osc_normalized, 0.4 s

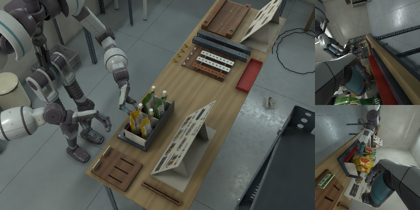R 577 -265 196, 84 -14 -52, 17 99 1, 34, tips 21 31 153, 30 85 154, 5 85 154. L 608 -3 63, 95 -7 -31, 5 100 -8, 0, tips 21 -47 153, 30 -65 155, 5 -67 154. Base. Camera 1216 -812 1499, -30 51 -81, 87 50 -1

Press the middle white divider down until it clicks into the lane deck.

[0.000, 0.000, 0.000, 0.000, 0.000, 0.000, 0.42, 0.000, 0.000, 0.000, 0.000, 0.000, 0.000, 0.000, 0.000, 0.000, 0.011, -0.001, -0.007, 0.001, 0.072, 0.001, 1.00, 0.000, 0.000, 0.000, 0.000, 0.000, 0.000, 0.000, 0.000, 0.000, 0.000, 0.000, 0.000]
